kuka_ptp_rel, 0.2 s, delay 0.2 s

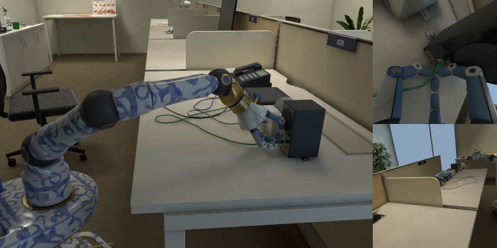R joints -95 -56 -99 73 100 -55 -82, 548 -509 785, 49 -48 -72, -36 -87 33, 16, tips 0 -16 133, 13 8 132, -13 8 133. Torso joints 190. Base. Camera -259 -949 1195, 65 66 -37, 71 -70 0

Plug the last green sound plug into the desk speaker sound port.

PTP_REL {A1 0.47, A2 0.52, A3 0.55, A4 0.34, A5 0.38, A6 -0.40, A7 -0.06}
GRIP(15.8)
